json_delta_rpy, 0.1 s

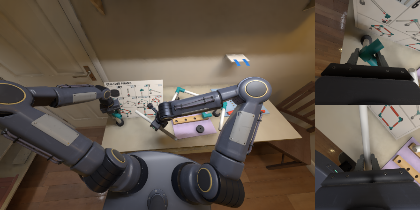R 328 48 166, 14 22 -97, 86 -51 1, 20. L 390 344 140, 1 -1 -100, 43 -90 1, 50. Base. Camera 46 10 774, 58 6 -81, 11 -99 0

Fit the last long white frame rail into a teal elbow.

{"right": {"position": {"x": -5.8, "y": 15.9, "z": -2.9}, "rotation": {"roll": 0.1, "pitch": 0.1, "yaw": 2.6}, "grip": 0.00}, "left": {"grip": 0.36}}
